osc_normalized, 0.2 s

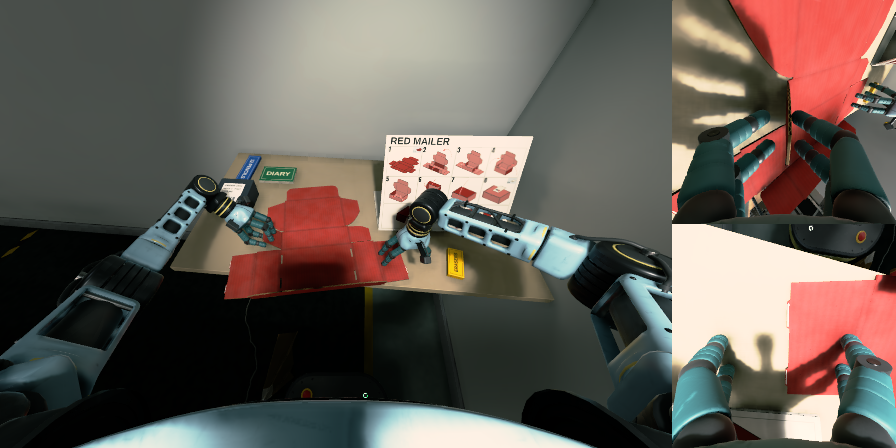R 477 -210 13, 0 1 -100, -14 99 1, 112, tips 19 -66 131, 19 67 130, -19 67 131, -19 -66 131. L 527 216 37, -17 -66 -73, 10 -75 66, 21, tips 19 15 131, 19 -22 131, -19 -18 131, -19 20 131. Base. Head 0 52. Camera 126 1 617, 62 0 -79, 0 -100 0

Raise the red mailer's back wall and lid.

[0.000, 0.000, 0.000, 0.000, 0.000, 0.000, -1.00, 0.000, 0.000, 0.000, 0.000, -0.006, 0.003, 0.000, 0.000, 0.000, 0.000, 0.000, 0.000, 0.000, -0.006, -0.016, 0.000, 0.000, 0.000, 0.80, 0.000, -0.020, 0.000, 0.000, 0.022, 0.000, 0.000, 0.015, 0.000, 0.000, -0.014, 0.000, 0.000, 0.000, 0.000, 0.000, 0.000]
